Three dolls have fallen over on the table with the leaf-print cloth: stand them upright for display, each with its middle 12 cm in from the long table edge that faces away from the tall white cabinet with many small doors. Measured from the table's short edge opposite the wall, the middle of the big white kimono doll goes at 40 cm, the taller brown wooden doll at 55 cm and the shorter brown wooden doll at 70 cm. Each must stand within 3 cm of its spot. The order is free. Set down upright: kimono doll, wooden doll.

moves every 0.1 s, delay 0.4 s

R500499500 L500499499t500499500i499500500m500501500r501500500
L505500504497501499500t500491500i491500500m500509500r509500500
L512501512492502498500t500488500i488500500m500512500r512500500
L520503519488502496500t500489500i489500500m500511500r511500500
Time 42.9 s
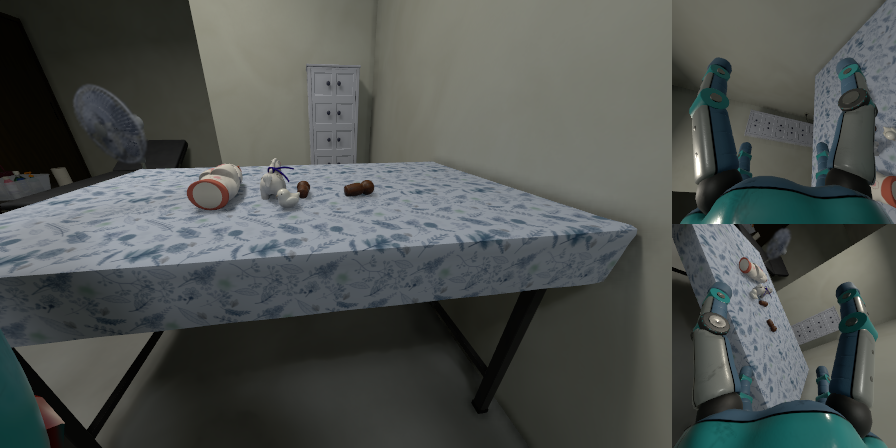C525 R561485278434507575572475565126t500427623i572500623m500572623r428500623e607530186 L454432337574507567559543432126t500573623i573500623m500427623r427500623e384492316

L525506524485502496500t500492500i489500500m500511500r511500500
L529510527483503496500t500494500i489500500m500511500r511500500
L531512529483503495500t500495500i489500500m500511500r511500500
L531515530483502496500t500495500i489500500m500511500r511500500
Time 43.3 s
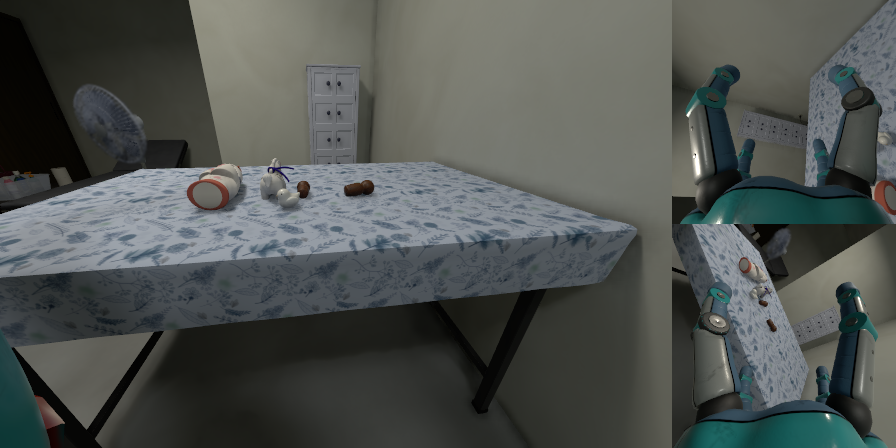C525 R561486278434507575572475565126t500427623i572500623m500572623r428500623e607530186 L460434342575511565559534426109t500561623i561500623m500439623r439500623e384489317

L532517530483501497500t500494500i496500500m500504500r504500500
L532520530483501497500t500492500i496500500m500504500r504500500
L532521530483500497500t500491500i496500500m500504500r504500500
L531523529483500498500t500499500i492500499m500508499r508500499
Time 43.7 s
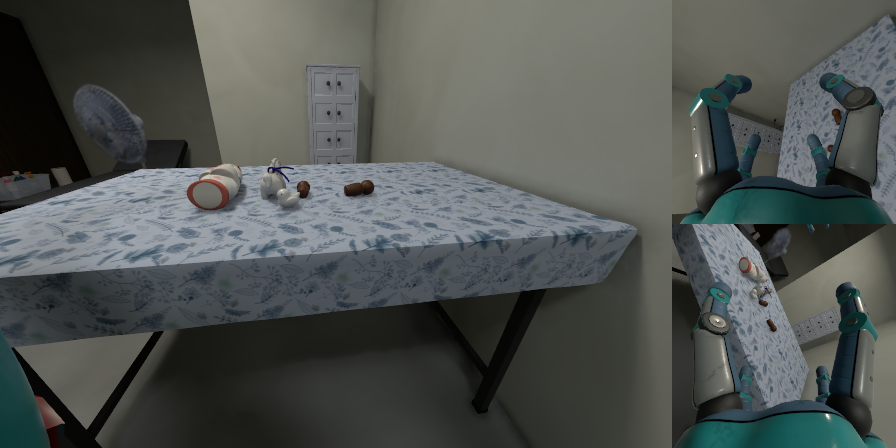C525 R561486278434507575572475565126t500427623i572500623m500572623r428500623e607530186 L473440355579522558557510418089t500554624i549500623m500451623r451500623e385483320

L530525528484500498500t500487498i475500494m500525494r525500494
L530527528485499498500t500499500i498500500m500502500r502500500e522501518
L529529528486499499500t500499500i506500501m500494501r494500501e530512522
L529532526486499500500e532518521
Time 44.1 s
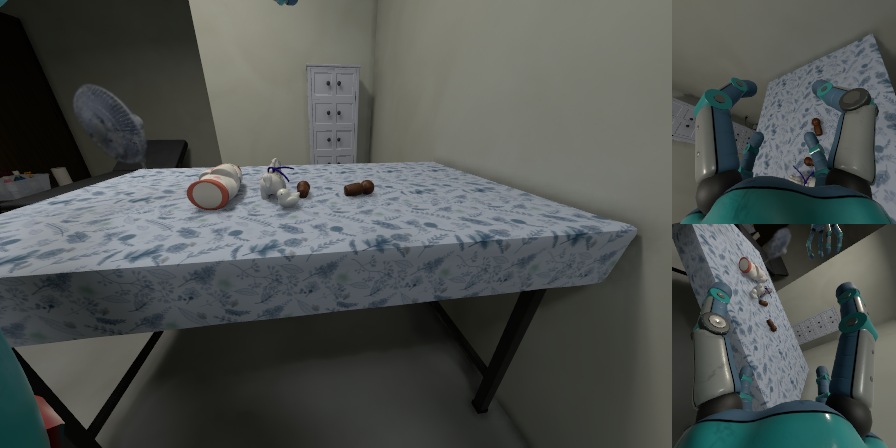C525 R561486278434507575572475565126t500427623i572500623m500572623r428500623e607530186 L487450368580533550557486419076t500546624i543500623m500457623r457500623e388473323

L527533524487499500500
L525535523488499500500
R499498499 L524536522488498500500
L522538520489498500500
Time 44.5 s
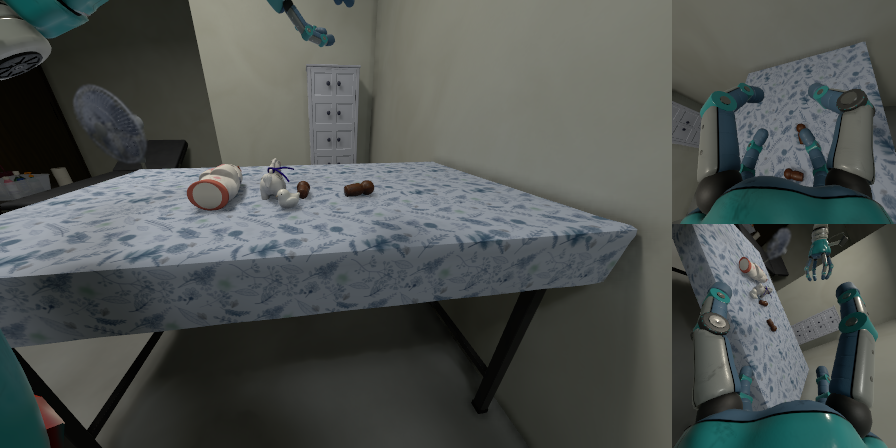C525 R561486278434508575572475565126t500427623i572500623m500572623r428500623e607530186 L500464380580542543557468425070t500543623i541500623m500459623r459500623e400477332

L521540519490498500500
L519542518490498501500
L517542516491498501500
L515543514493497501500
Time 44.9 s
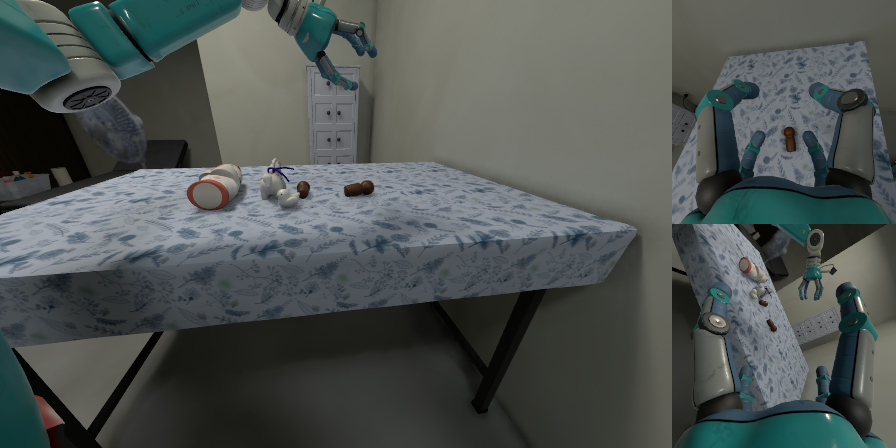C525 R561486278434507575572476565126t500427623i572500623m500572623r428500623e607530186 L511481390579550536559455433072t500543623i543500623m500457623r457500623e413485337

L512543512494497501500
L510541510494498500500
L508536507495499500500
L506529505497499500500
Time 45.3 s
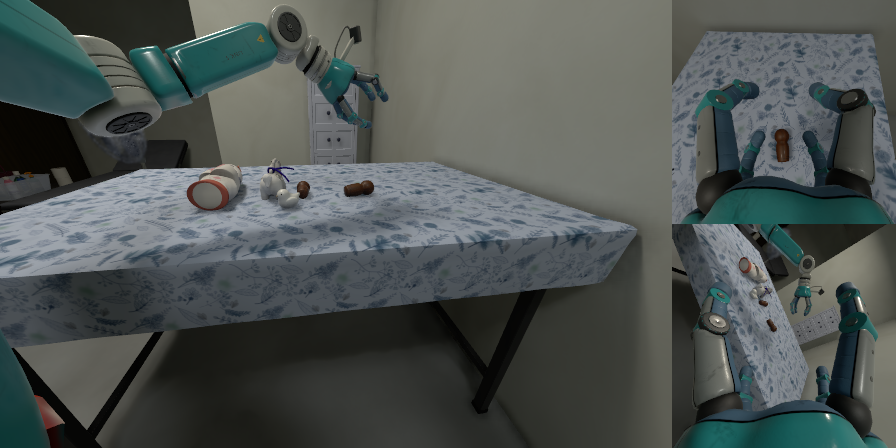C525 R561486278434508575572475565126t500427623i572500623m500572623r428500623e607530186 L519500397577555531562447442072t500543623i543500623m500457623r457500623e423493339

L503521503498499501500
L501514502
L501507501
L500502500
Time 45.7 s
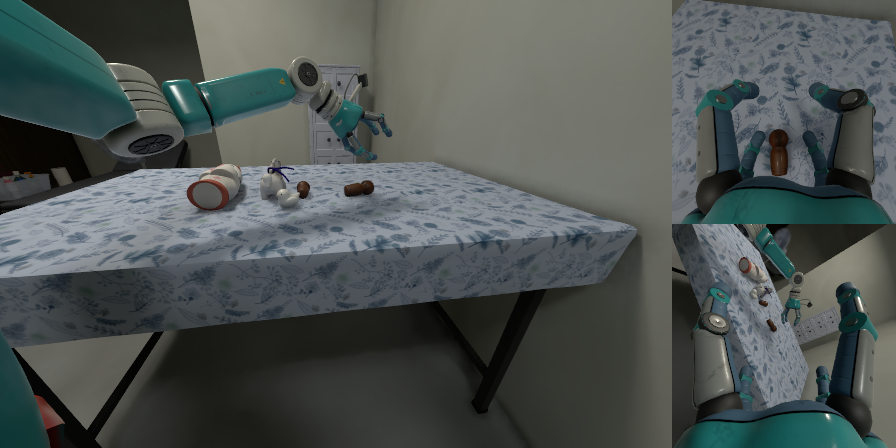C525 R561486278434508575572475565126t500427623i572500623m500572623r428500623e607530186 L523517401576558528563443447072t500543623i543500623m500457623r457500623e429499338

hold
hold
hold
hold
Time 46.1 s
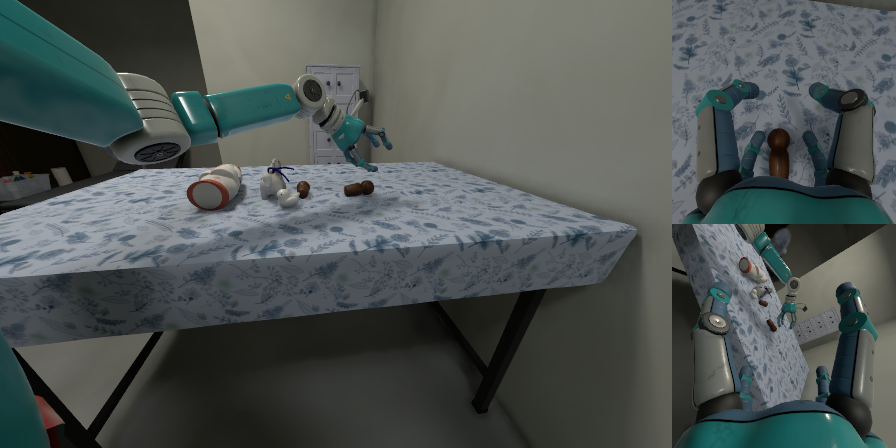C525 R561486278434508575572475565126t500427623i572500623m500572623r428500623e607530186 L523522402576559528564443448072t500543623i543500623m500457623r457500623e430501337

hold
hold
hold
L499497499
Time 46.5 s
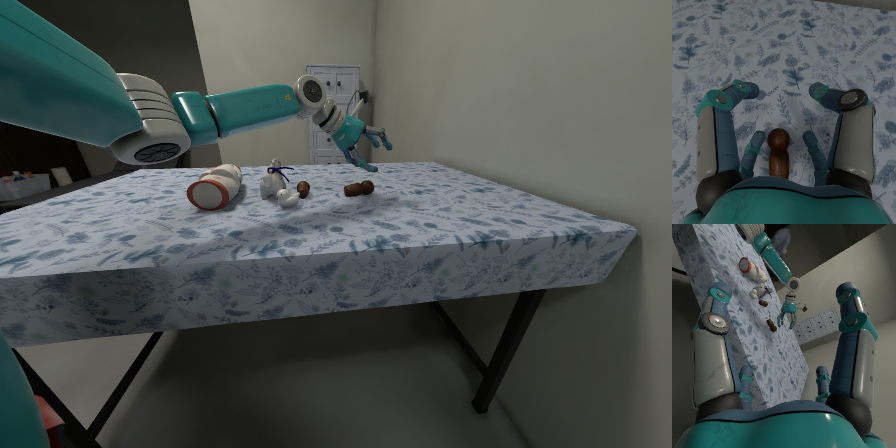C525 R561486278434507575572475565126t500427623i572500623m500572623r428500623e607530186 L523522402576559528564443448072t500543623i543500623m500457623r457500623e430501337

hold
hold
hold
L497507502500499500500
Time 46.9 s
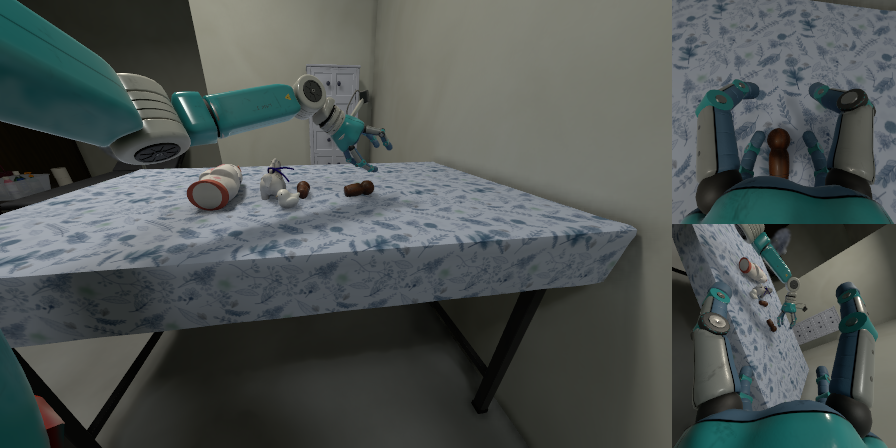C525 R561486278434507575572475565126t500427623i572500623m500572623r428500623e607530186 L523522401576559528564443448072t500543623i543500623m500457623r457500623e430501338

L495516505499498499500
L496524505
L498526502
L500523500
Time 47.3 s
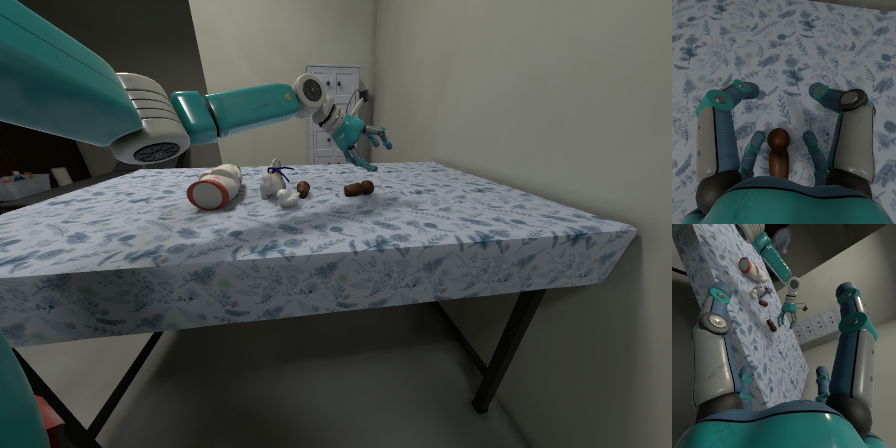C525 R561486278434507575572475565126t500427623i572500623m500572623r428500623e607530186 L522523402575559529564443448072t500543623i543500623m500457623r457500623e430501337

L499518500
L500510499
L500503499
L499500500
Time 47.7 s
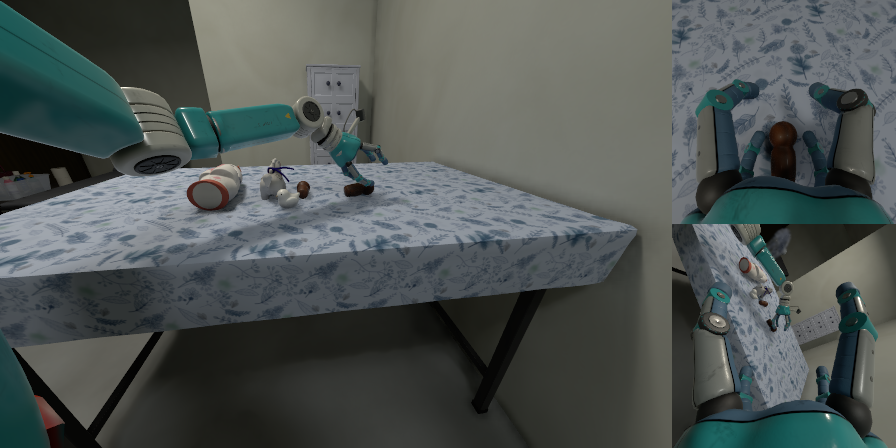C525 R561486278434507575572476565126t500427623i572500623m500572623r428500623e607530186 L521534403576559529564442450072t500543623i543500623m500457623r457500623e431506336

hold
L500499499
hold
hold
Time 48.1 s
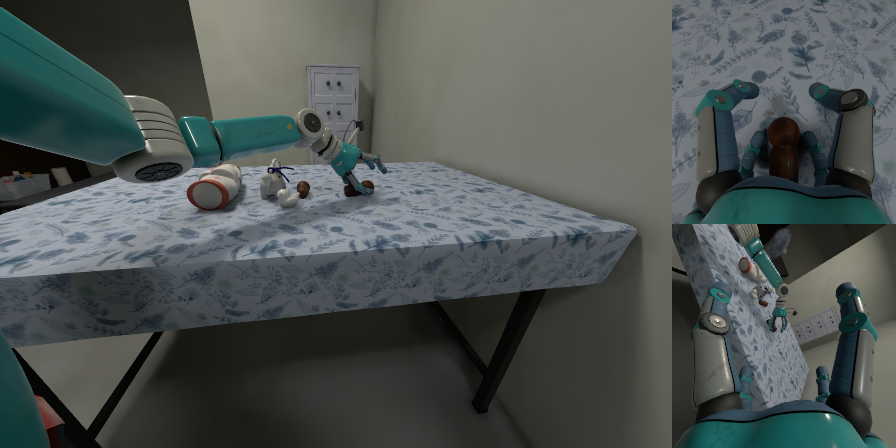C525 R561486278434507575572475565126t500427623i572500623m500572623r428500623e607530186 L521537403576559529564442449072t500543623i543500623m500457623r457500623e431507335

hold
Lm500506501r506500501
Lm500505501r505500501
Lm500506501r506500501
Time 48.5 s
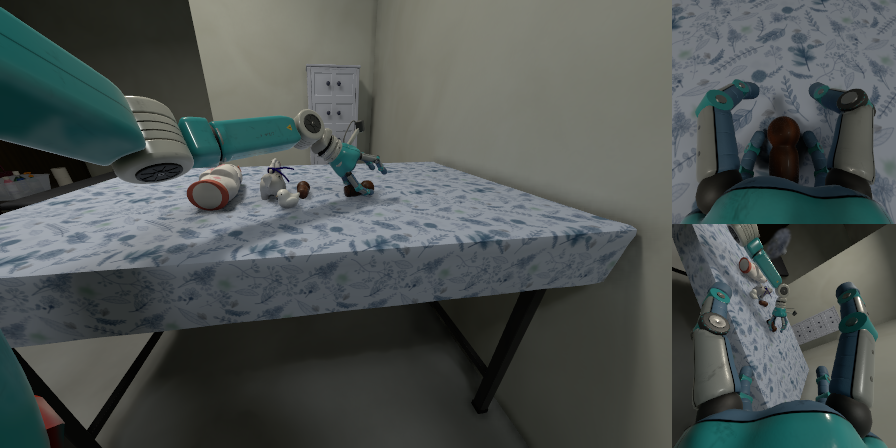C525 R561486278434507575572475565126t500427623i572500623m500572623r428500623e607530186 L521537403576559529564442450072t500543623i543500623m500457623r457500623e432507335

Lm500506501r506500501
Lm500507501r507500501
Lm500507500r507500500
Lm500508499r508500499
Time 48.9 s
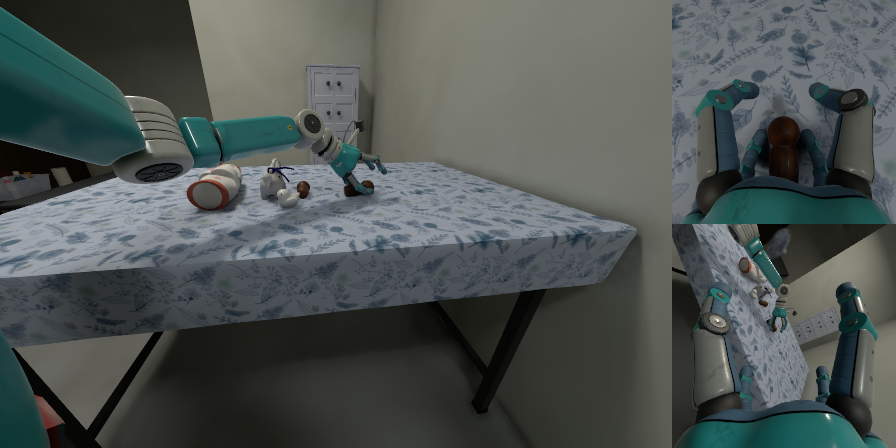C525 R561486278434507575572475565126t500427623i572500623m500572623r428500623e607530186 L521537403576559529564442450068t500543623i543500623m500462624r462500624e432507335

Lm500508499r508500499
hold
hold
L499493500
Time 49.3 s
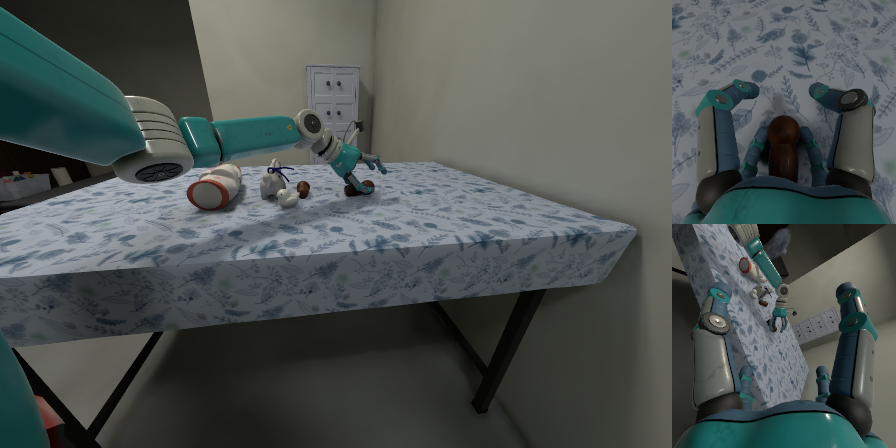C525 R561486278434507575572475565126t500427623i572500623m500572623r428500623e607530186 L521537403576559529564442450064t500543623i543500623m500465625r465500625e432507335

L499488499
L500481499
L500475499
L500470499e498491504
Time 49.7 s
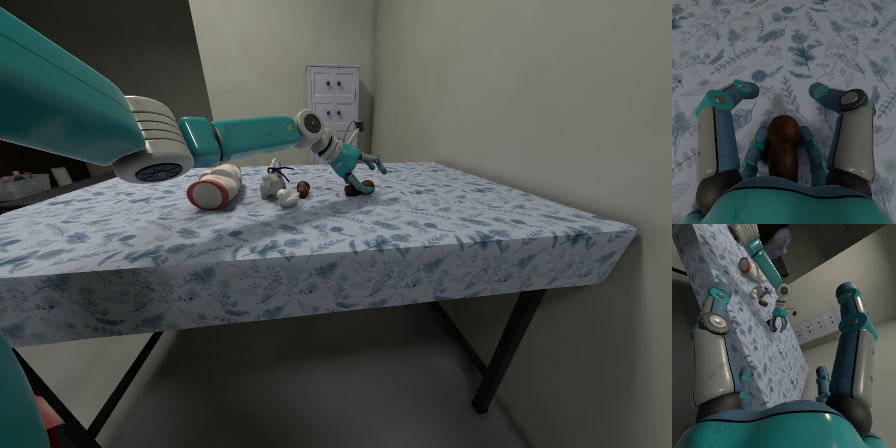C525 R561486278434507575572476565126t500427623i572500623m500572623r428500623e607530186 L521537403576559529564442450064t500543623i543500623m500465626r466500625e431507335

L499468499501500501500
L499470500
L499475499
L499485499
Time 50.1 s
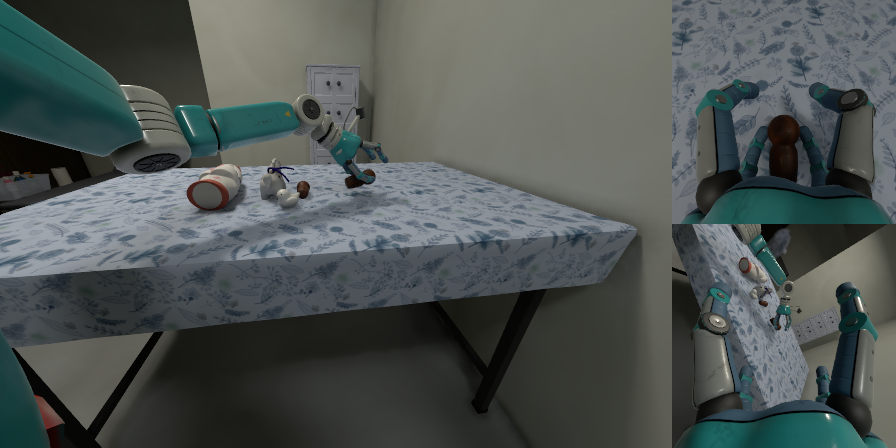C525 R561486278434507575572476565126t500427623i572500623m500572623r428500623e607530186 L521527403576559529564442450064t500543623i543500623m500465626r466500625e430503337

hold
hold
hold
hold
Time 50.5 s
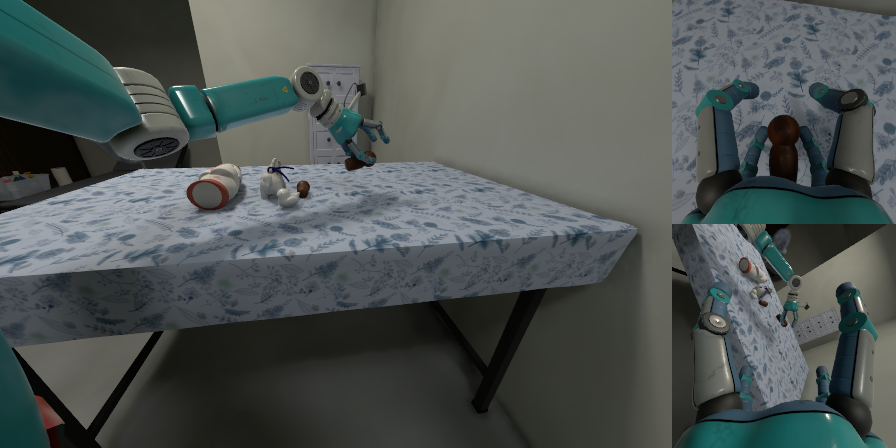C525 R561485278434507575572475565126t500427623i572500623m500572623r428500623e607530186 L521517403575559530565443449064t500543623i543500623m500465626r466500625e430498338

L500499499
hold
hold
hold
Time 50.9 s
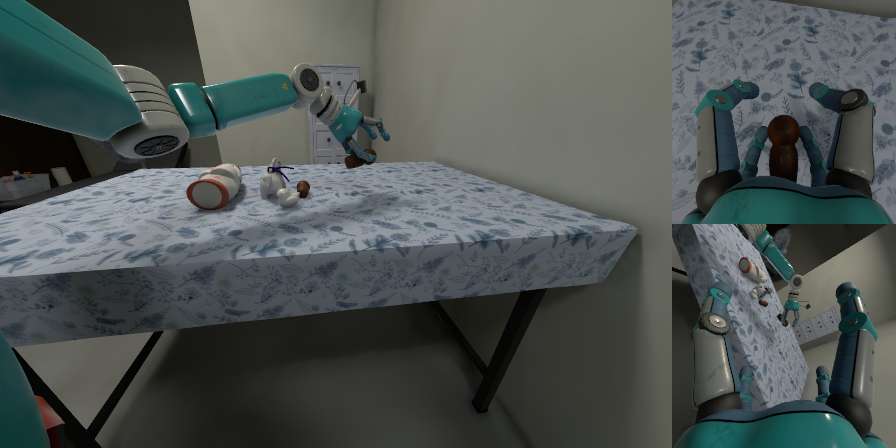C525 R561485278434507575572475565126t500427623i572500623m500572623r428500623e607530186 L521517403575559530565443449064t500543623i543500623m500465626r466500625e430498338

L495490496m500505499r504500499
L489480491
L480473485500498500500
L472472479500496500500
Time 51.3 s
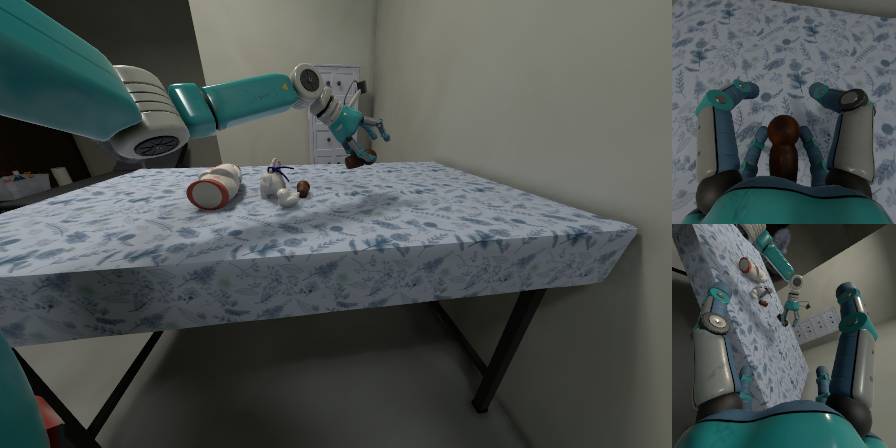C525 R561485278434507575572475565126t500427623i572500623m500572623r428500623e607530186 L521517403575559530565443449064t500543623i543500623m500465626r466500625e430498338

L465475474500496500500
L461480470500496500500m500502500r503500500
L459486469500495499500e452489480
L459490468501494497500e450488474
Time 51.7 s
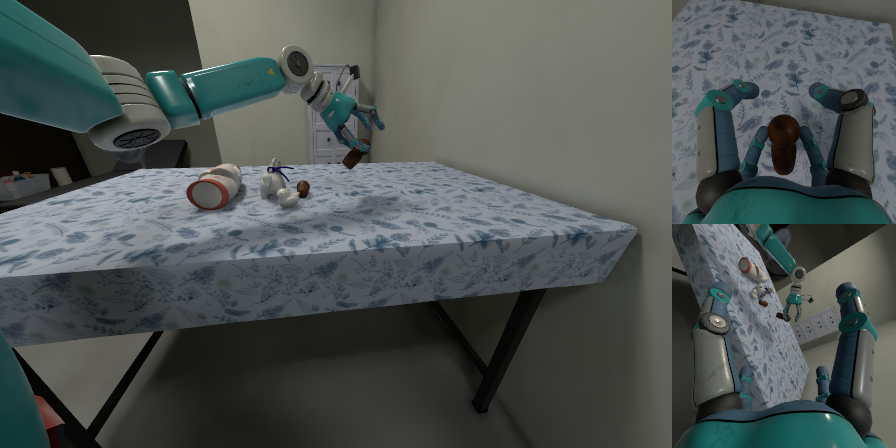C525 R561485278434507575572475565126t500427623i572500623m500572623r428500623e607530186 L514507397574559532566443451064t500543623i543500623m500465625r466500625e419494337

L460495469501495496500
L463498470502496495500e456491467
L464502470503496494500e463512463
L463506471503495494500e466530457
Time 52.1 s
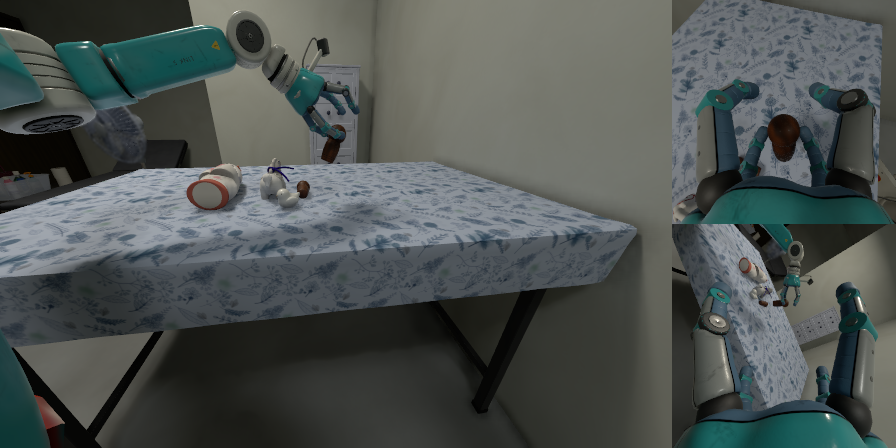C525 R561485278434507575571475565126t500427623i572500623m500572623r428500623e607530186 L496501385573557539569442456065t500543623i543500623m500465626r466500626e397489328

L460509471504495493500e469535450
L459512471505495492500
L459516471505494492500
L462519472505494492500
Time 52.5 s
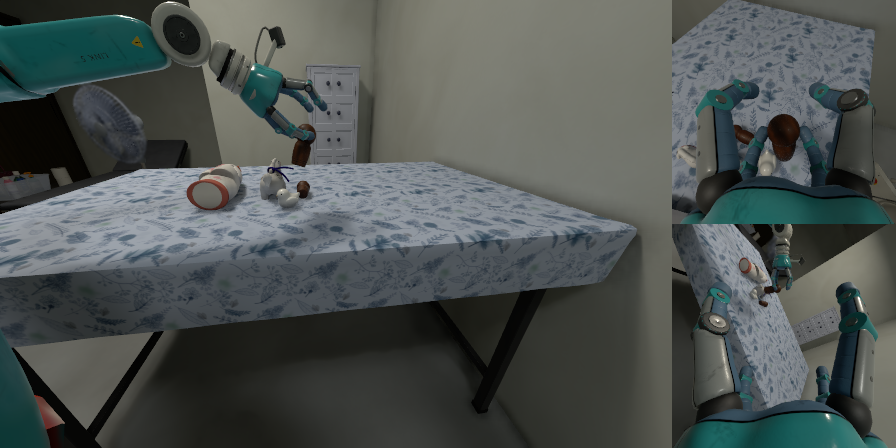C525 R561485278434507575571475566126t500427623i572500623m500572623r428500623e607530186 L480502372574549546566438458065t500543623i543500623m500465626r466500626e380492312

L468522476504495493500
L474523481504496494500
L482522486503497496500e495505461
L488519491502498497500
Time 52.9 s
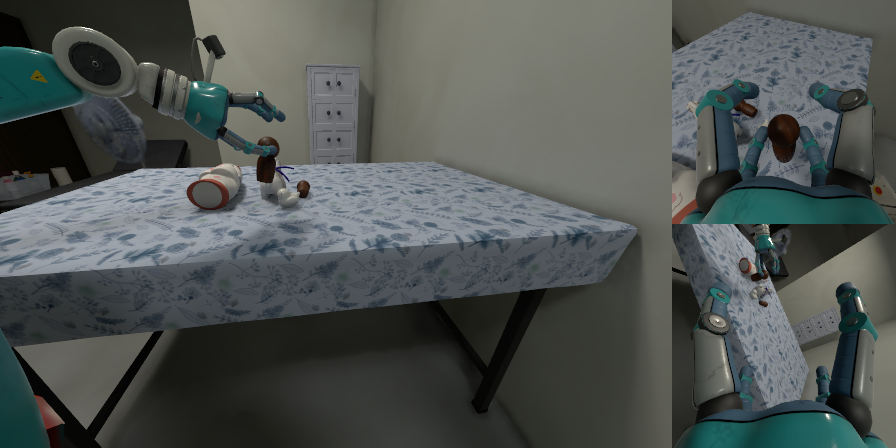C525 R561485278434507575571475565126t500427623i572500623m500572623r428500623e607530186 L463508359575536555562434458065t500543623i543500623m500465626r466500626e369507285

L493513495
L497505498
L500500499500500500500
L500499500
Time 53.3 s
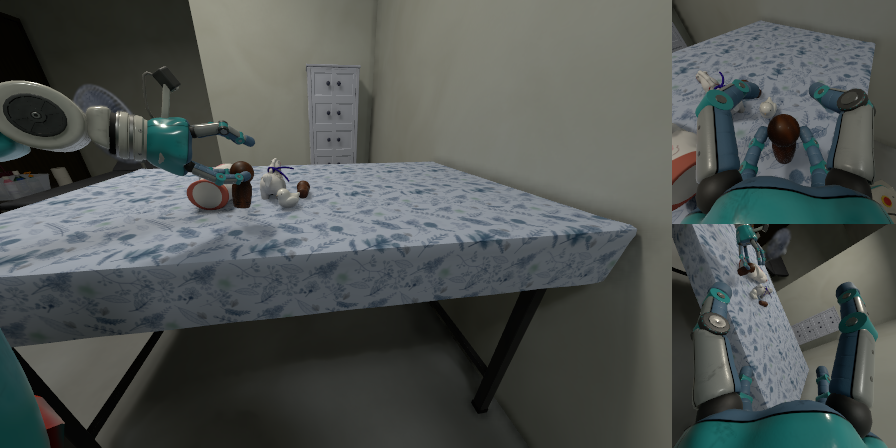C525 R561485278434507575571475565126t500427623i572500623m500572623r428500623e607530186 L454518353575528560560432458065t500543623i543500623m500465626r466500626e367510267

hold
hold
hold
L500500498503500496500
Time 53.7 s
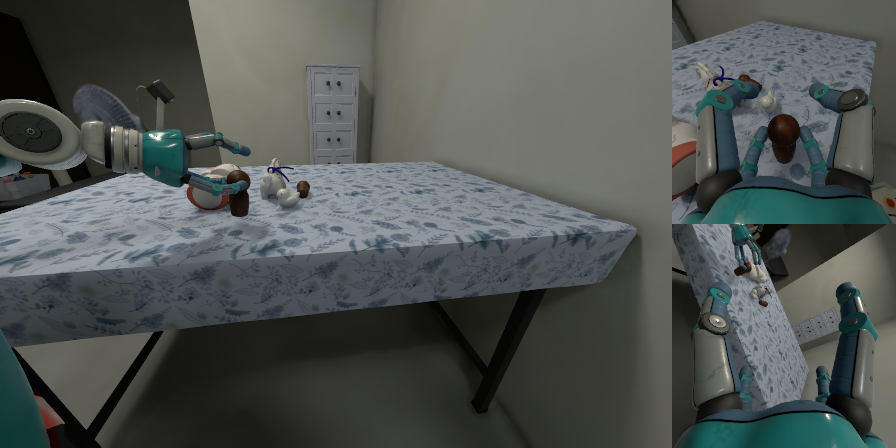C525 R561485278434507575572475565126t500427623i572500623m500572623r428500623e607530186 L454520352575528560559431458065t500543623i543500623m500465626r466500626e367510265

L500502497506500492500
L499507498506500492500e501503491
L498511499505499494500e505510491
L499511500
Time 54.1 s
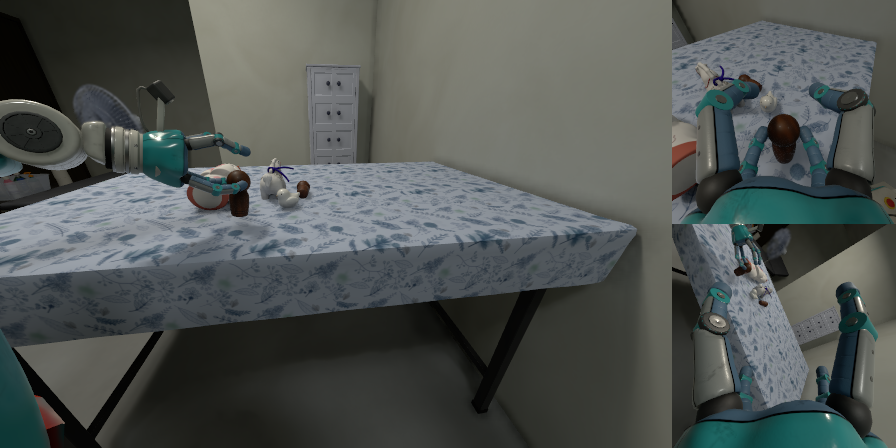C525 R561485278434507575572475565126t500427623i572500623m500572623r428500623e607530186 L454520352576525561558431457065t500543623i543500623m500465626r466500626e367510264

L500509500
hold
hold
hold
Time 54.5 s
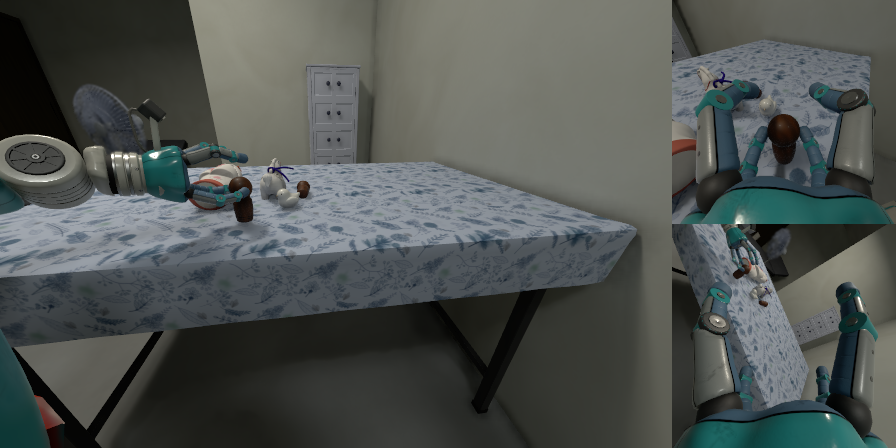C525 R561486278434507575572476565126t500427623i572500623m500572623r428500623e607530186 L453524351577514563552429452065t500543623i543500623m500465626r466500626e368514261

Lm500501500r502500500
Lm500501500r501500500
Lt500502500i502500500m500498500r498500500
Lt500503500i503500500m500497500r497500500
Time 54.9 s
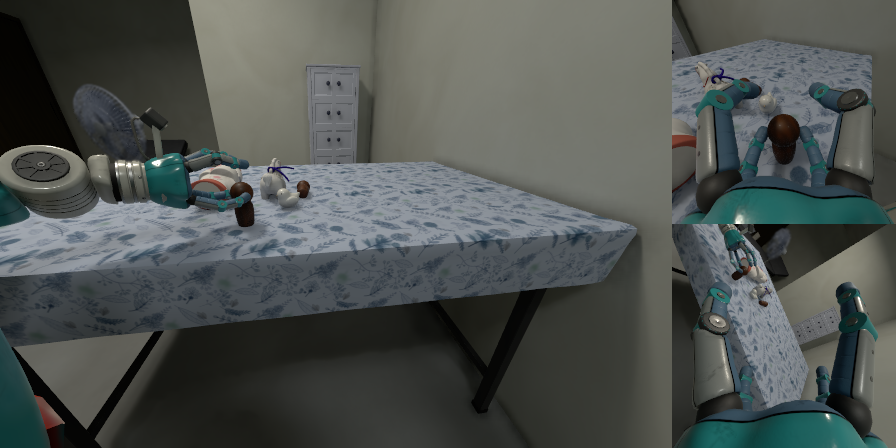C525 R561485278434507575572475565126t500427623i572500623m500572623r428500623e607530186 L454526351577514562552429452065t500543623i543500623m500465626r466500626e369515260

Lt500505500i505500500m500496499r496500499
Lt500508500i508500500m500490498r490500498
Lt500505500i505500500m500487498r486500498
Lt500501500i501500500m500491498r490500498
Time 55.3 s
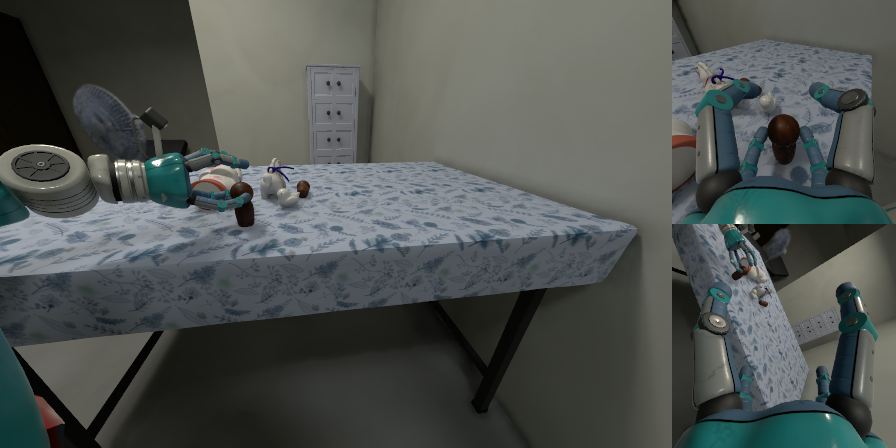C525 R561485278434507575572475565126t500427623i572500623m500572623r428500623e607530186 L454525351577514562552429452068t500545623i544500623m500463626r464500626e369515260

Lt500497500i498500500m500496499r495500499
Lm500500499r499500499
hold
Lr501500500
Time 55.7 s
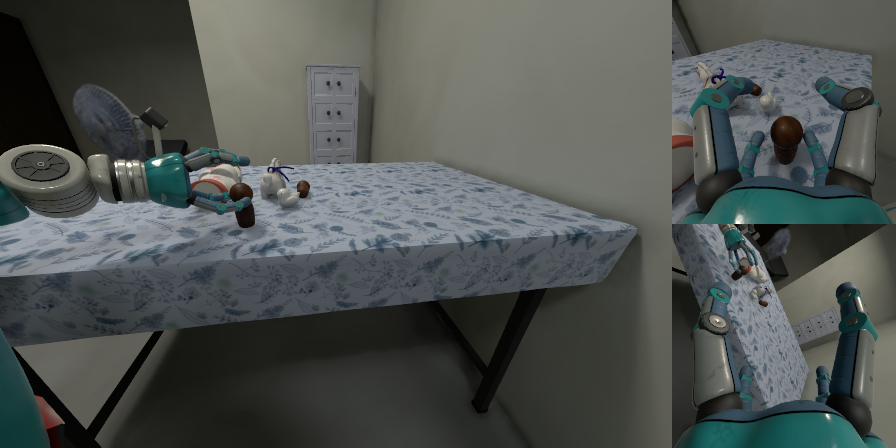C525 R561485278434507575572475565126t500427623i572500623m500572623r428500623e607530186 L454526351577514562552429452085t500551623i550500623m500452624r452500624e369515260

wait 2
L499492499t500496500i495500500m500505500r505500500
L498483498
L495473496t500496500i495500500m500505500r505500500
L494468495t500495500i495500500m500505500r505500500e490478500
